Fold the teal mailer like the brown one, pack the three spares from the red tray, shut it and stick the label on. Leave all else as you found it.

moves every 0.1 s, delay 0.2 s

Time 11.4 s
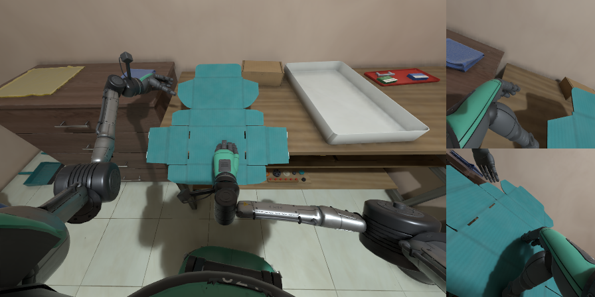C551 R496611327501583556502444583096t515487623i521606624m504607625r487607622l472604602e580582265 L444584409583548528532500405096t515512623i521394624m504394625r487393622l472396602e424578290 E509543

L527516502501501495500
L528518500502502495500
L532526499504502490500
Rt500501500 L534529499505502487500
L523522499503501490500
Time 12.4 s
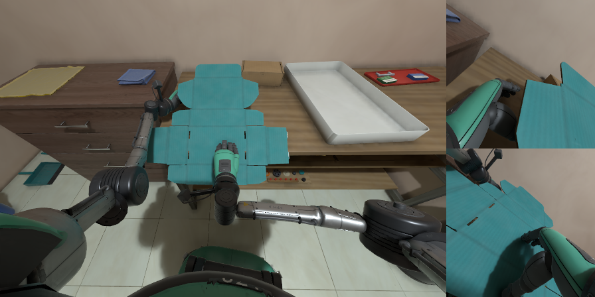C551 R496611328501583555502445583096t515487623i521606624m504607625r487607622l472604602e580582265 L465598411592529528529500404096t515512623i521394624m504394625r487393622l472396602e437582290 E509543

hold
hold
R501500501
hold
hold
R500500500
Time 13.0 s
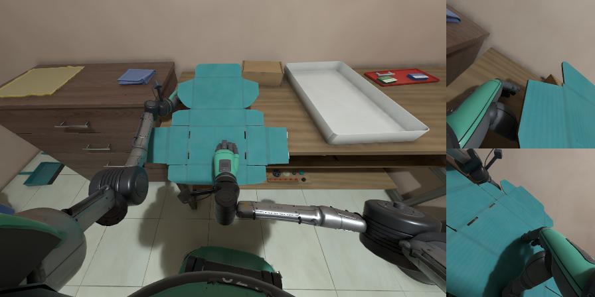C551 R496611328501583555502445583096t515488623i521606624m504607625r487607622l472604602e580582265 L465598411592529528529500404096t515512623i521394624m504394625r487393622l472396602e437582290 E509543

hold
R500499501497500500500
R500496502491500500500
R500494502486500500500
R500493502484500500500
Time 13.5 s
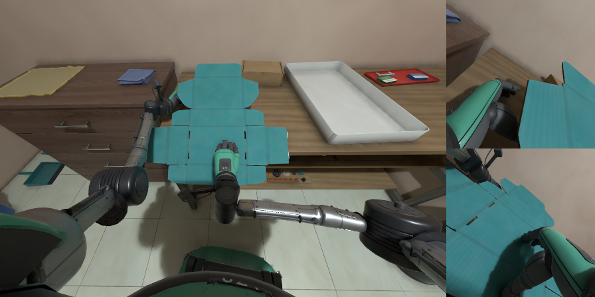C551 R496611328501585553502447585096t515488623i521606624m504607625r487607622l472604602e580582265 L465598411592529528529500404096t515512623i521394624m504394625r487393622l472396602e437582290 E509543

R499494502484500500500
R499494503484500500500t500499500
R499494503483500500500e494493510
R500495504482500501500e493492511
R499497505482500501500 L500500500
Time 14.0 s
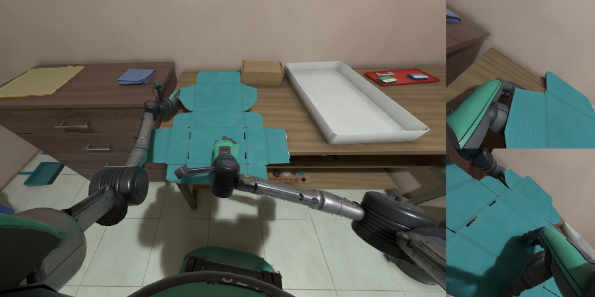C551 R496608328501596527503473596096t515489623i521606624m504607625r487607622l472604602e578580269 L465598411592529528529500404096t515512623i521394624m504394625r487393622l472396602e437582290 E509543

R499498505481500500500
R499499504481499500500
R499501504481499500500m502500501
R499504503485500500500
R499508502491500500500
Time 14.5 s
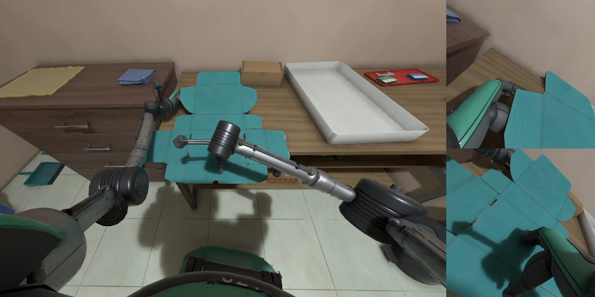C551 R495605330500600493502507600096t515488623i521606624m502607624r487607622l472604602e572576275 L465598411592528528529500404096t515512623i521394624m504394625r487393622l472396602e437582290 E509543

R499513500m503500501
R500517499m504500502
R500518498 L500497498499502502500t501500500
L501493493498506505500
Rm504501502 L502491488498509506500
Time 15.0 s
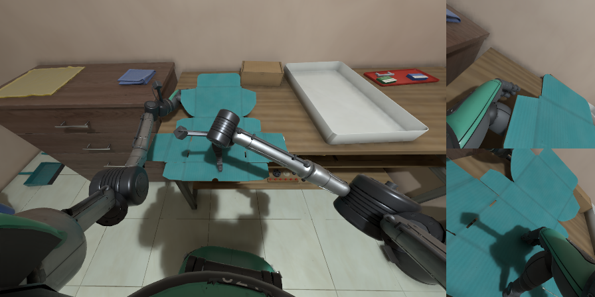C551 R495605331500599490503510599096t515488623i521606624m502606624r487607622l472604602e570575276 L465598411592528528529500404096t514512623i521394624m504394625r487393622l472396602e437582291 E509543

Rm505501503 L502491484498509504500
L502491480499508501500t501502499
L503490477500507500500t501503499
Rm505502503 L503488475
L501486474499502500500t501504499
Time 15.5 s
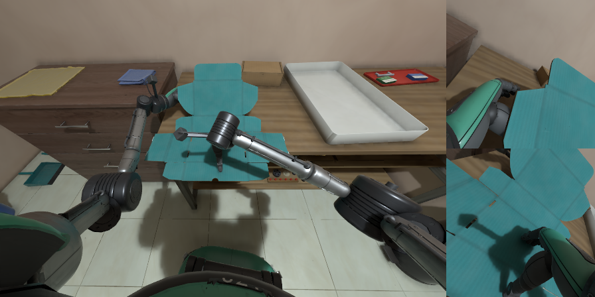C551 R495605331500600491504509600096t515488623i521606624m503605625r487607622l472604602e570576276 L466592400593534514514500401096t515510623i521394624m504394625r487393622l472396602e432585287 E509543

Rm506502502 L500487472t501504499
Rm506503502 L499488471
L498493471t501504498
L498499471
L498504472t500505498
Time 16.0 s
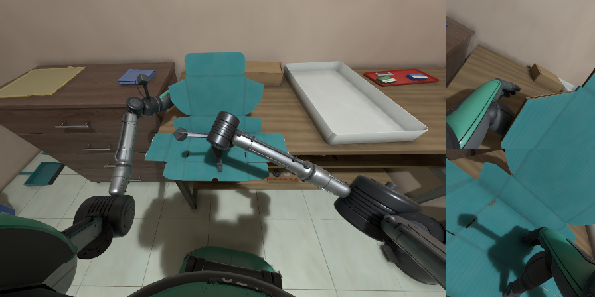C551 R495605331500600492504508600096t515488623i521606624m504606626r487607622l472604602e570576276 L466586385593535512513500401096t516510624i521394624m504394625r487393622l472396602e428593274 E509543

L499507473t500505498
Rm506503501 L499512476503501500500t499505498
L500517478508501500500t497505498
R498515499493498501500 L499521482512501501500t495505498
L499521488514500502500t494504498
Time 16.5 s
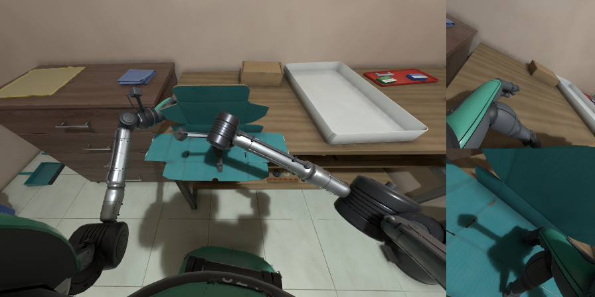C551 R495605331500600492504508600096t515488623i521606624m504606626r487607622l472604602e570576276 L466589371593535514513505401096t520513623i521394624m504394625r487393622l472396602e427600260 E509543

Rm506503501 L499514498511500501500t493503499
L499503510506501501500
L498495522t489503498
Rm506502501 L495490531t487501499
L490494534t486497500
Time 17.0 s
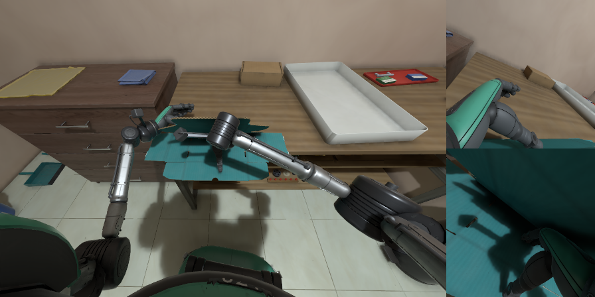C551 R495605331500600491504509600096t515488623i521606624m504607625r487607622l472604602e570576276 L466593370592534518512519403096t522516622i521394624m504394625r487393622l472396602e429601255 E509543

L486505532t486496500
Rm506502501 L483512529t491497500
L481515527t496498500
L473515523500500499500t501498501
L463513517500500498500t505499501
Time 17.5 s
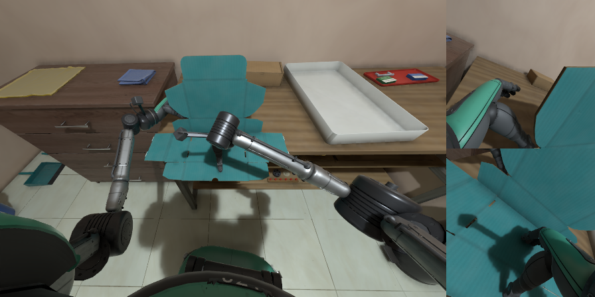C551 R495605331500600491504509600096t515488623i521606624m504606625r487607622l472604602e570576276 L459593385592534518512520403096t506512622i521394624m504394625r487393622l472396602e428595271 E509543

L465509511500500497500t508500501
R498515499 L481505506
Lt504501500
hold
hold
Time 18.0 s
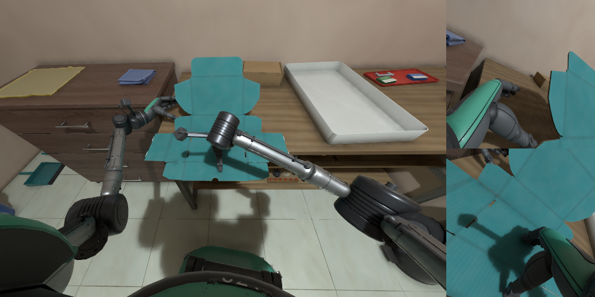C551 R495605331500600491504509600096t515488623i521606624m504606625r487607622l472604602e570576276 L448596389594531518512520403096t514512623i521394624m504394625r487393622l472396602e425591276 E509543

L499502502
hold
L499503504
L499504505
L499504504
hold
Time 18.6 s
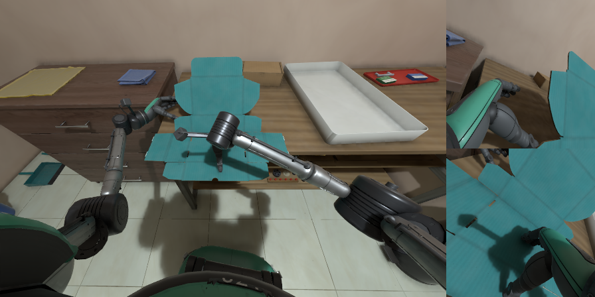C551 R495605331500600491504509600096t515488623i521606624m504606625r487607622l472604602e570576276 L448597390593531518512520403096t515512623i521394624m504394625r487393622l472396602e425591277 E509543

hold
L498502489500500498500
Rm507503502 L497501477500500497500
L500497470499501496500
L506493469498501496500
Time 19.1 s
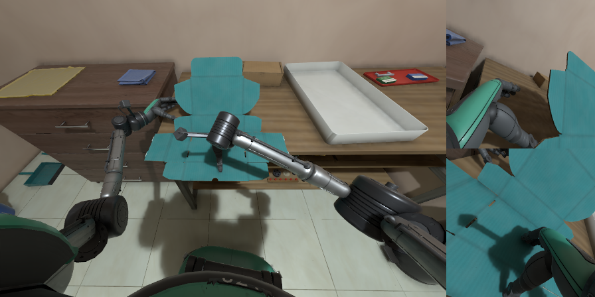C551 R495605331500600491504509600096t515488623i521606624m504606625r487607622l472604602e570576276 L447597385594529518513520403096t515512623i521394624m504394625r487393622l472396602e425594272 E509543

L513495471497498496500
L517498475496496496500t502502500
L522501484496497496500
L524503493496499498500t502502499
Rm507503501 L522506503496497499500t502502499e502502493
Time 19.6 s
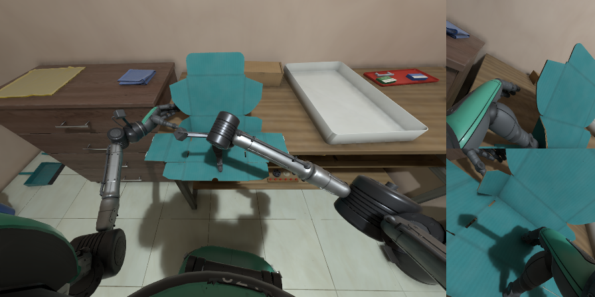C551 R495605331500600491504509600096t515488623i521606624m504606626r487607622l472604602e570576276 L454594371595524520517514403096t515512623i521394624m504394625r487393622l472396602e427601256 E509543

L519507509497495499500e498501495
L517507512498493499500e502501498
L517507514499494500500t499499501e507502502
L516508519500496500500e504499509
L514510523t498499501e499496516
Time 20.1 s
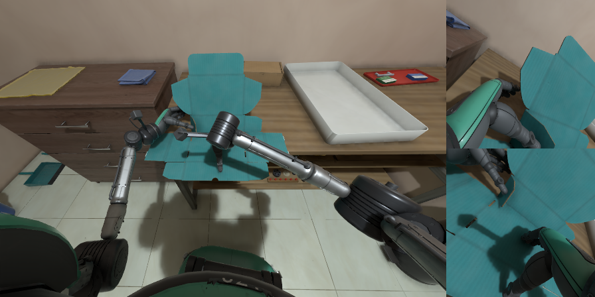C551 R495605331500600491504509600096t515488623i521606624m504607625r487607622l472604602e570576276 L463596373594524526525510404096t517514622i521394624m504394625r487393622l472396602e428601254 E509543

L510509523t498499500e500495517
L506508517t498499500
Rm507503500 L501501504
L495495490499501500500t499498501
L487491482499503500500
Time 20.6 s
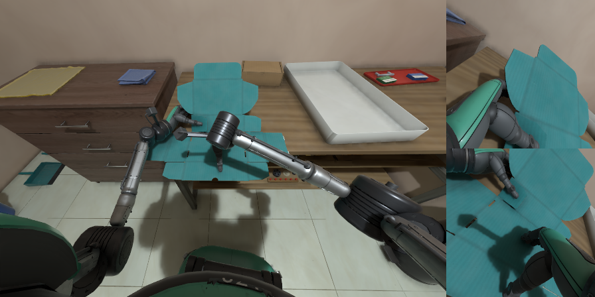C551 R495605331500600491504509600096t515488623i521606624m504606625r487607622l472604602e570576276 L469599381593523528526510404096t515513622i521394624m504394625r487393622l472396602e430600261 E509543

L481490480500504500500
Rm506503502 L475493485500504501500
Rm506503502 L469496492500504501500
L464498496499504501500t500501500
L462498495499504502500
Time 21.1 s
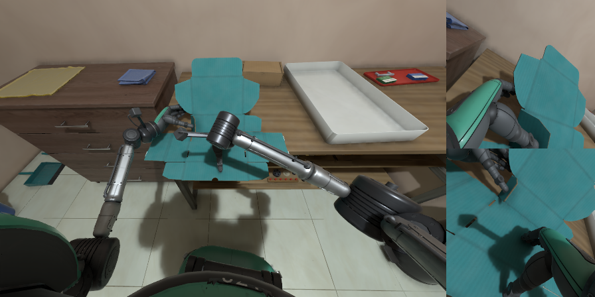C551 R495605331500600491504509600096t515488623i521606624m504607624r487607622l472604602e570576276 L461594372594525523521510403096t515511623i521394624m504394625r487393622l472396602e423600255 E509543

L463496492499504504500
L464494489499505505500
L466491486499506506500
L469491485499506507500
L480494490499504505500
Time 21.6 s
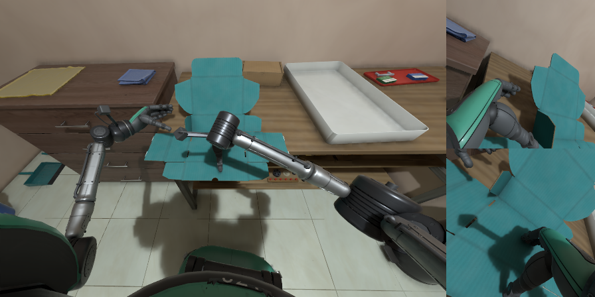C551 R495605331500600491504509600096t515488623i521606624m504606625r487607622l472604602e570576276 L441591366594532515512510401096t514512623i521394624m504394625r487393622l472396602e411595253 E509543

hold
Rm506503502
hold
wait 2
R505495490496498503500 L497497496499506503500t500493501i500505501m500506500r500506500l500504502
R513475483499498506500e521498494 L495491489498512506500t500487501i500511501m500511500r500511500l500508504
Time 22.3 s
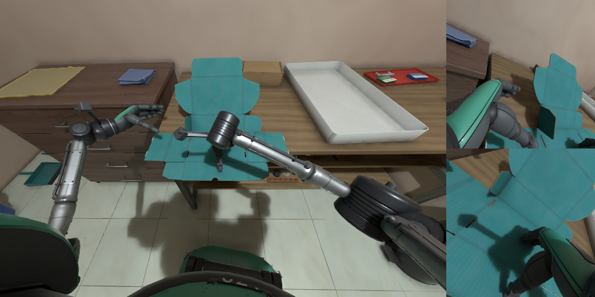C551 R495605331500600491504509600096t515488623i521606624m504606625r487607622l472604602e570576276 L436589362593536511508510401096t515512623i521394624m504394625r487393622l472396602e407593253 E509543

R518462485503499507500m501499500e526494493 L495486486498515507500t501486501i500512501m500512500r500512500l500508504
R520462490504500508500m496498499e525494492 L498486485498515507500t501489501i500512500m500512500r500512500
R523470499505501509500m495498499e526496489 L500487485499515508500i500512500m500512500r500512500l501506503
R527477508504501510500m496498499 L502489487500515509500i500512500m500512500r500512500l501509503
R533482516504502510500 L503490490501515509500t500499498i500512500m500512500r500512500l500514502
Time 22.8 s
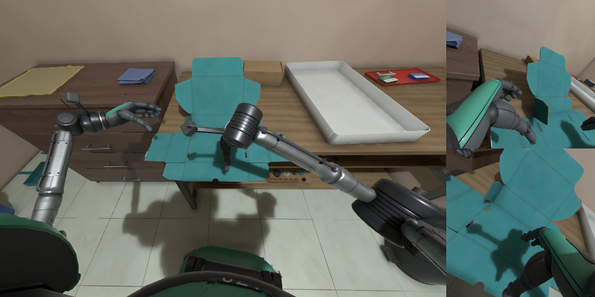C551 R503591324489599496502504600096t515487623i521606624m507608626r487607622l472604602e583574271 L434584355588546490486507401073t515497627i521409625m504409625r488408622l472404607e399586256 E509543

R539484520504503511500 L503491491501515508500t500494499i500512500m500512500r500512500l500515501
R544485523505504512500 L503492491502515508500t500490500i500505500m500507500r500510500l500512500
R547486525505504513500 L504492492503515509500t500489500i500505500m500505500r500505500l500504500
R547489527505503513500 L505493494504514509500t500489500i500503500m500503500r500503500l500504500
R544492527505503514500 L506494496505514509500t500499500m500501500l500502500
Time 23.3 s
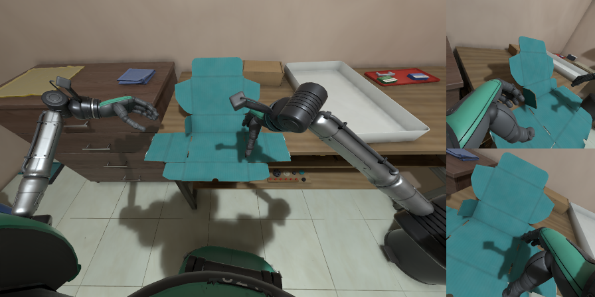C551 R521582334470595505507496600096t515487623i521606624m504607625r487607622l472604602e599573259 L435580349575559470459505409049t515489625i521425626m504425625r488426622l473423609e395579263 E509543

R539495526505502514500 L508495498506515508500t500489498i500509498m500505499
R533497525505501513500 L510495499507515508500t500497500i500501500m500501500
R525500528506501513500 L512495500508515508500t500492499i500503500m500502500
R518502533506501514500 L514495501509515508500t500500501i500496501m500499501
R511505541506500514500e490506508 L516496502509515507500m500499500
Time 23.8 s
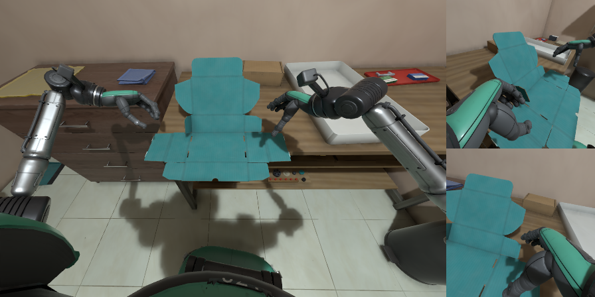C551 R540578346451586514511491599096t515487623i521606624m504607625r487607622l472604602e606572250 L438577347557572460438506422032t515478624i521432624m504429625r488428622l472425609e395574270 E509543

R507507548507499514500 L517497502510514506500
R503509551507499514500 L518497502510514506500
R500510550506499514500 L520496502511513506500
R497511543505499512500 L521496502511513506500
R495513536504499511500 L521497501512513505500
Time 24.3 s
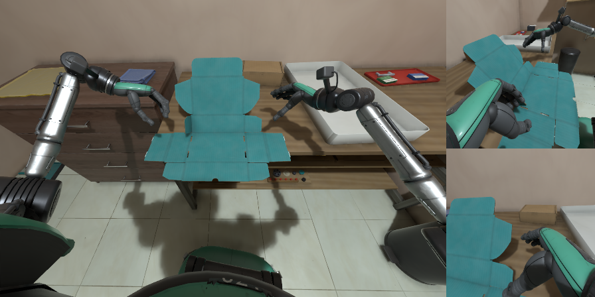C551 R545581371429567522513483598096t515488623i521606624m504607625r487607622l472604602e596576259 L447576348534586462417508444035t515478625i521429625m504428625r488428622l472426609e399571280 E509543

R494518527503499509500 L522498500512513504500
R493523519502499508500 L523499499512512504500
R493530514501499507500 L527502498512512505500
R495533511501499506500 L532507497513511507500
R497523506 L537513495513511508500
